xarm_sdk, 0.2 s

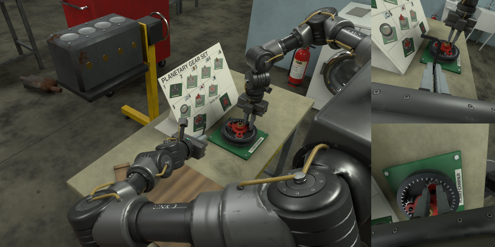R 478 -311 70, 0 0 -100, -99 -10 0, 14. L 510 -47 143, 19 -91 -38, -98 -21 0, 5. Base. Camera 45 527 821, 53 -56 -64, -72 -69 1
right.set_servo_cartesian([478.5, -311.3, 69.7, -180.0, 0.2, -84.2])
right.set_gripper_position(111)
left.set_servo_cartesian([509.5, -47.2, 143.3, -179.7, -68.0, -78.3])
left.set_gripper_position(35)
base.move(0.0, 0.0, 0.0)

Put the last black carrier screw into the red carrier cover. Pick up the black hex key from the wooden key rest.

right.set_servo_cartesian([478.7, -311.4, 70.5, -180.0, 0.2, -57.2])
left.set_servo_cartesian([509.8, -47.0, 143.8, -179.7, -68.0, -78.3])
left.set_gripper_position(0)
base.move(0.2, 0.0, 0.0)
